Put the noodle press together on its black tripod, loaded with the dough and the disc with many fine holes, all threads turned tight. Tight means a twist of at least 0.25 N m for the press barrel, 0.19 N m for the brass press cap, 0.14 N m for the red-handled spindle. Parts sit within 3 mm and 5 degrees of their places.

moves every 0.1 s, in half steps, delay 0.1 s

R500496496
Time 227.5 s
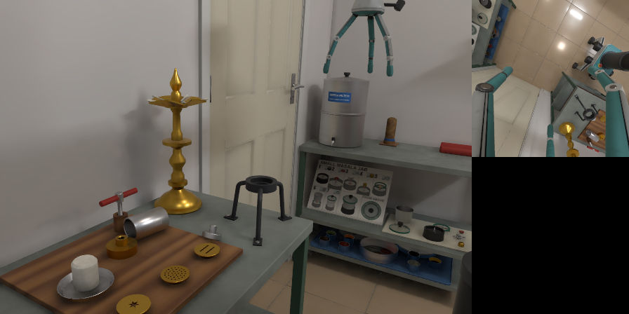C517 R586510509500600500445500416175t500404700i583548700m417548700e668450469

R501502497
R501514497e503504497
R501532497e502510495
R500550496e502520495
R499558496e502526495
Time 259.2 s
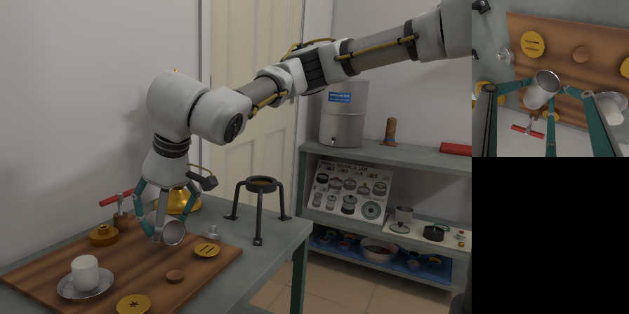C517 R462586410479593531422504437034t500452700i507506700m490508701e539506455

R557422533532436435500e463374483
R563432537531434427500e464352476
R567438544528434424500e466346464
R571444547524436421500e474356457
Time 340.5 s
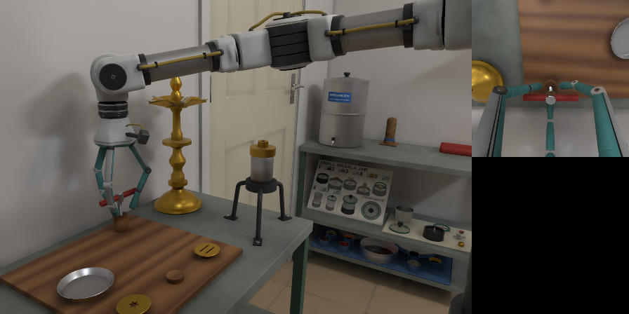C517 R436584438500600501413500450040t500474699i523514699m477513699e527494443

Rt500505500i496498500m504498500
Rt500505500i496498500m504498500
Rt500505500i496498500m504498500
Rt500505500i496498500m504498500
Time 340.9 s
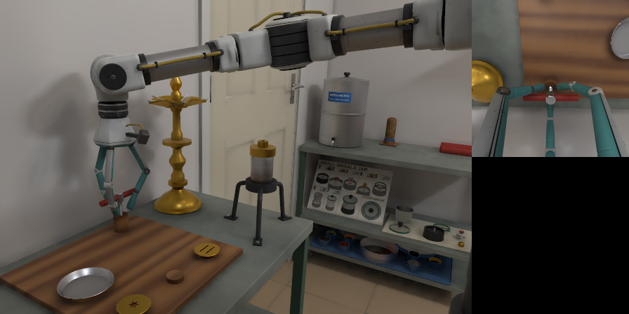C517 R436584438500600501413500450029t500480699i519511699m481511699e527494443

Rt500505500i496498500m504498500
Rt500505500i496498500m504498500
Rt500505500i497498500m504498500
Rt500505500i497498500m504498500
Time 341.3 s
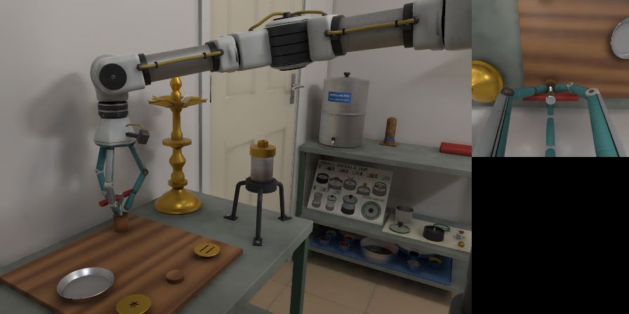C517 R436584438500600501413500450017t500487699i514508699m486508699e527494443

Rt500505500i497498500m504498500
Rt500505500i497498500m504498500
Rt500505500i496498500m504497500
Rt500499500i496498500m504497500
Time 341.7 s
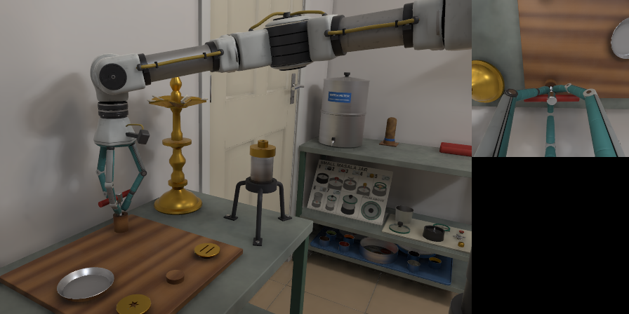C517 R436584438500600501413500450008t500492700i510506699m491506699e527494443

Rt500504498i496498498m504497498
Rt500508496i491495496m509495496
Rt500513495i487492494m513493494
R503488497m513493494
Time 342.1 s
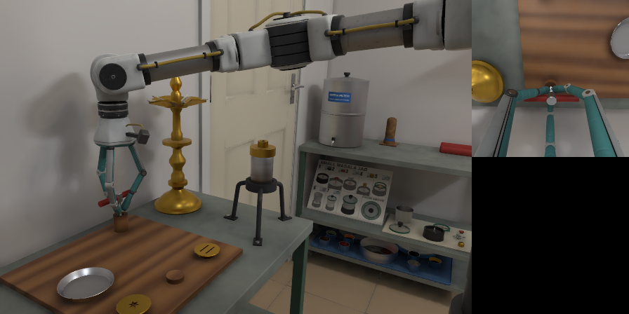C517 R436584438500600501413500450006t500492700i510506699m492505700e527494443

R503472497
R505446496
R509420496i487492494
R529404492
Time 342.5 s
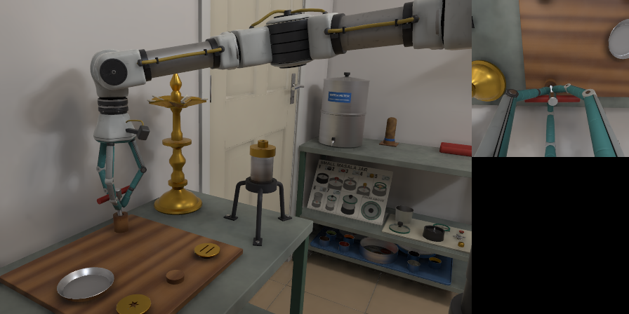C517 R436581438500600501413500450004t500494699i509506699m493505699e528492444

R560398489e547440569
R592398487e570434588
R616400488
R631402492
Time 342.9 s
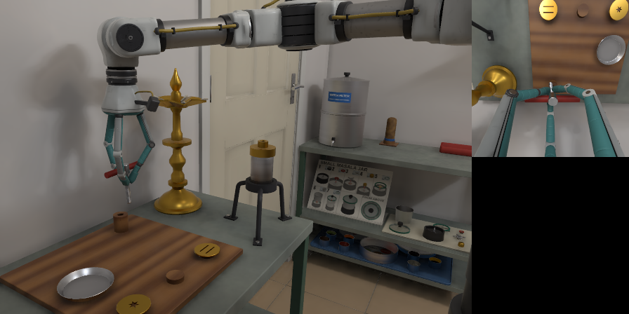C517 R442568437499600501413500450004t500494699i509506699m493505699e535483455

R639406498497498499500
R642408505
R643410511e611452572
R643414518
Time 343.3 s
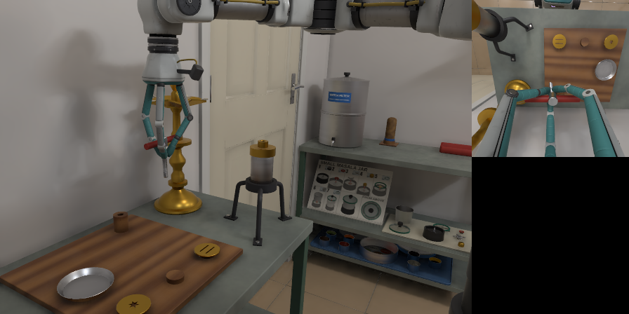C517 R463552436499600501414499449004t500494699i509506699m493505699e552474471

R643418524
R645422532499498496500t500509497m513493494
R644428541
R638440548
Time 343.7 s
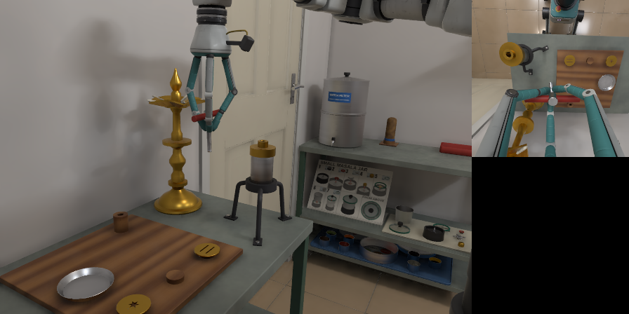C517 R489537441499600500414499449004t500494699i509505699m493505699e572467481

R631458553e636494531
R608478547e615504523
R574502535e583508514
R540514518
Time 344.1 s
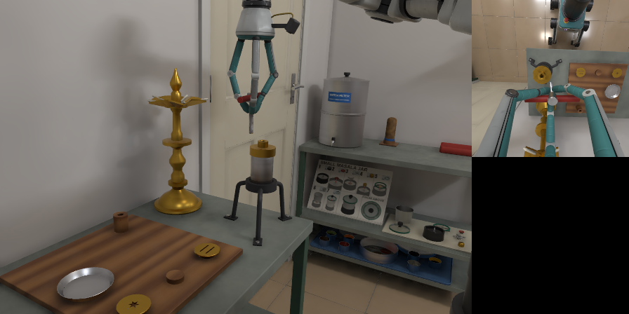C517 R510529449499600500414499448004t500494699i509505699m493504699e594466487

hold
R504506500
hold
hold
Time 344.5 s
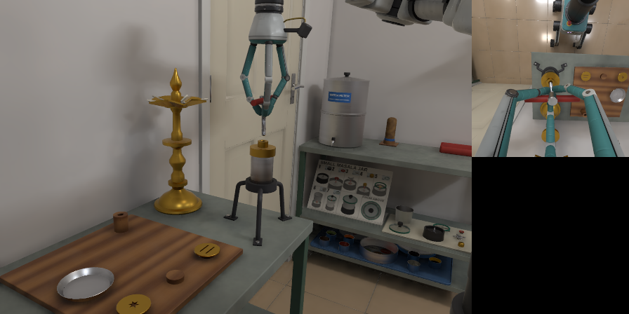C517 R515531452500600500414500448004t500494699i509505699m493504699e599467488

hold
R502502499499500503500
R504508499499500507500
R506516500499500509500
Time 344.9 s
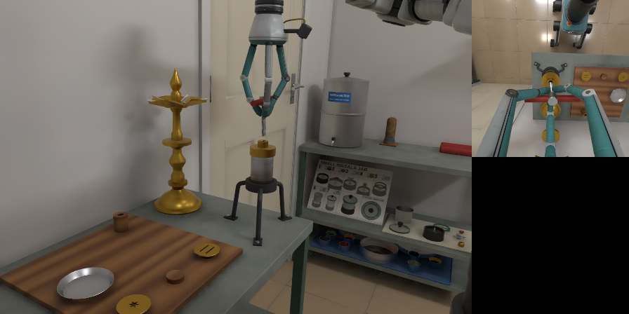C517 R516532452499600499414499448004t500494699i509505699m493504699e599467488

R506520498
R504518499500500504500i486492494m513494495
R501514497499504503500
R500508496501520502500
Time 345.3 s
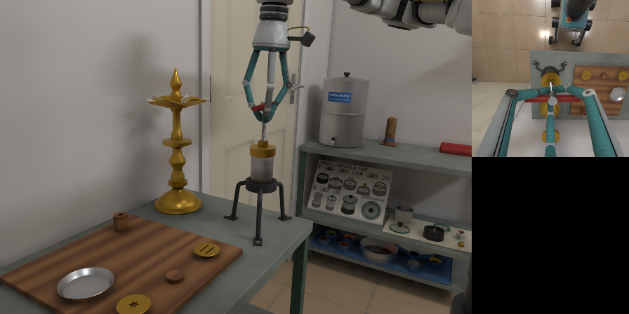C517 R516535453496600499414496448004t500494699i509505699m493505699e603469489

R500502496500542500500
R502498495500570500500
R502498495500590500500
R501500493500602500500i485494494m512492494e499490498
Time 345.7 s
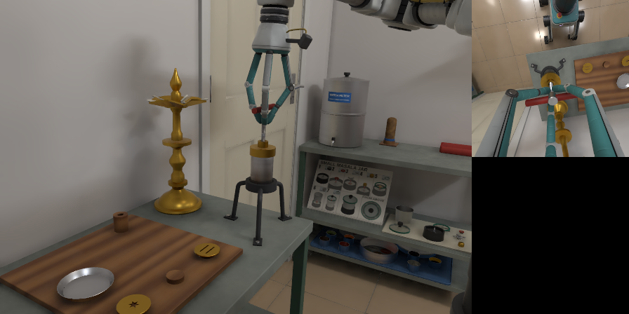C517 R516536452495600500404495473004t500494699i510504699m494506699e603470489

R501500493500606500500i484496494m512491494
R500500494500596500500
R500498496500580500500
R500498496500552500500i484496494m512490494
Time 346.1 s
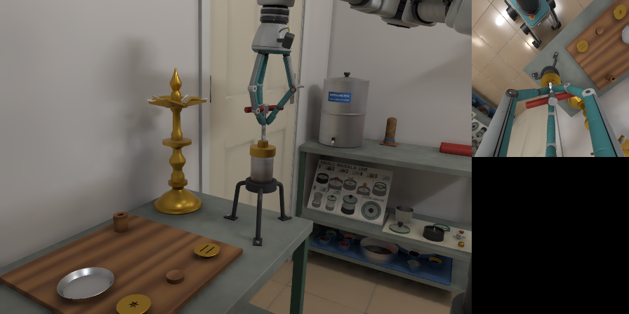C517 R516536452496600503404495528004t500494699i510504699m493506699e602468488

hold
hold
Ri483497494m512490494
hold
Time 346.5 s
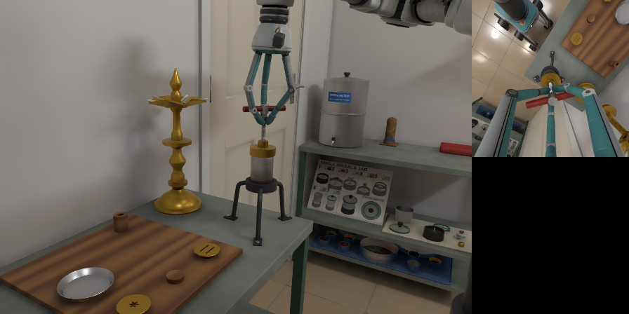C517 R516536452497600503410496544004t500494699i510504699m493506699e601468488

hold
Rt500504498i492498497m506495497
Rt500499500i500499500m501500500
Ri501500500m499501500
Rt500499500i501501500m499501500
Rt500498500i501501500m498501500
Rt500497500i502502500m498501500
Rt500489500i507505500m492503500
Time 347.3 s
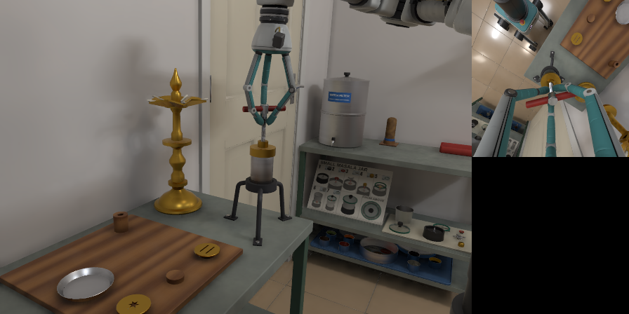C517 R516536452497600503410496544010t500492699i512505699m491507699e601468488

Rt500485500i511508500m488506500
Rt500481500i515509500m484508500
Rt500482500i516510500m483509500
Rt500482500i516509500m484509500
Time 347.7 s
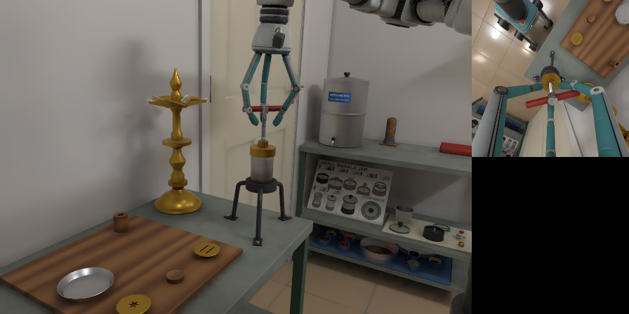C517 R516536452497600503410496544043t500473699i525514699m477514699e601468488

Rt500483500i515509500m484509500
Rt500483500i515509500m484508500
Rt500483500i516509500m484509500
Rt500485500i514508500m486507500
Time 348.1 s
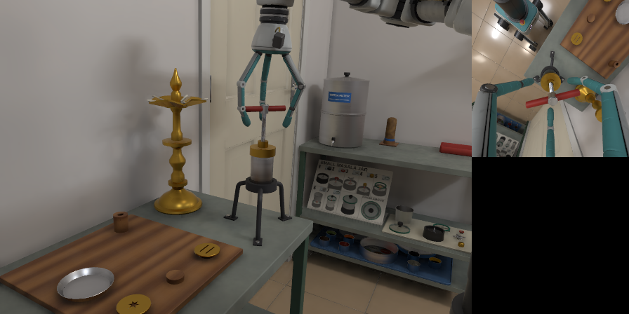C517 R516536452497600503410496544082t500453699i542524699m459524699e601468488

Ri508505500m492505500
Ri502501500
Ri499500500
R513488501499500498500
R537470507496500495500
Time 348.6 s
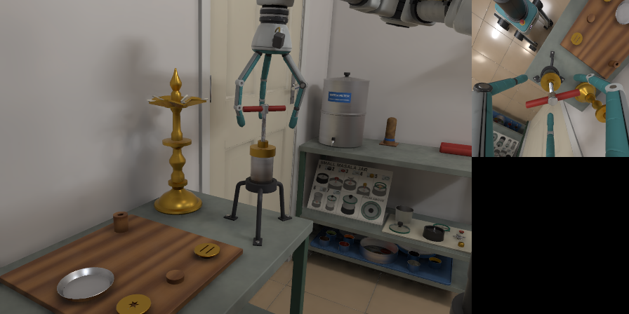C517 R516536452497600503410496544112t500438699i555531699m446531699e601468488

R540464518495500493500
R520472529
R499486546
R490494567499500498500
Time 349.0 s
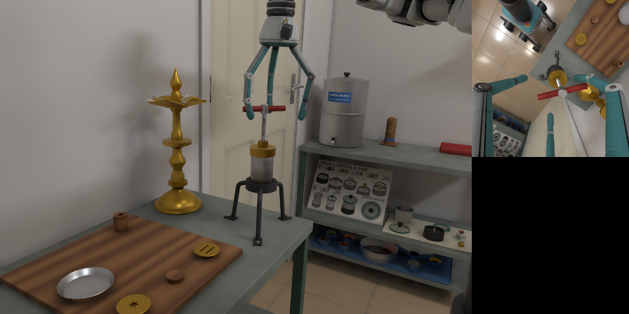C517 R521532454499600501410498544111t500438699i554531699m446531699e606467488

R510498578
R541498576
R569498552e587510497
R586498521i497500500e597510493
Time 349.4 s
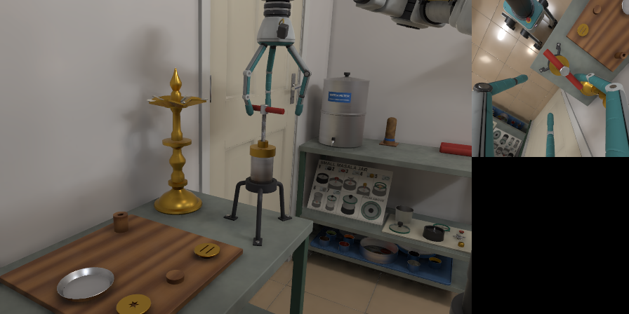C517 R522532466500600500410500544112t500438699i556531699m446531699e611469489

R585500481
R571500446
R541500421i498498500
R504500408i499497500
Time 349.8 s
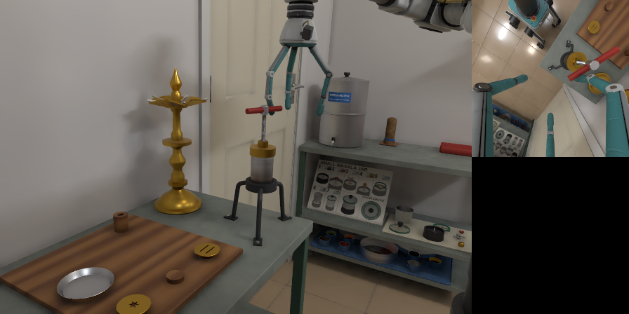C517 R535532467499600501410499544112t500438699i554533699m446531699e624470488

R466500417
R435502436
R419502470i503499500
R413500509e432490502
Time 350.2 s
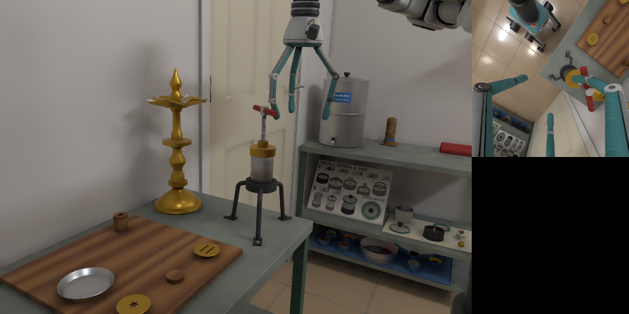C517 R533532454500600501410499544109t500438699i551530699m446531699e616469488

R430500546i503501500
R456498574i503503500
R494498582
R532500580i501504500
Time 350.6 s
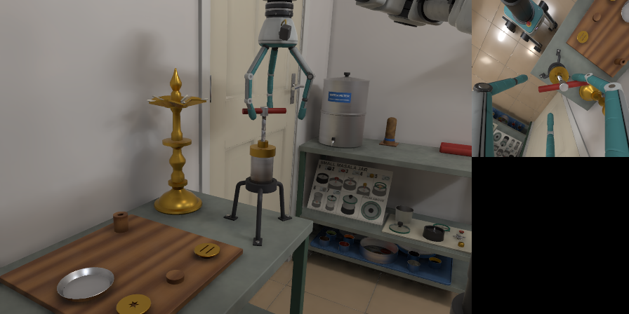C517 R521533458500600500410500544111t500438699i555528699m446531699e607468488

R564500558
R584498526i497502500
R585498487
R575498450i496499500
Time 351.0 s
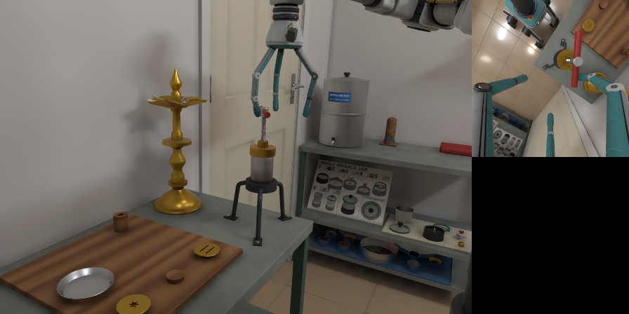C517 R528533470500600500410500544114t500438699i557534699m446531699e617471489

R547500423i497497500
R511500409i497496501e489488500
R472500414499500498500i499496501
R438500432
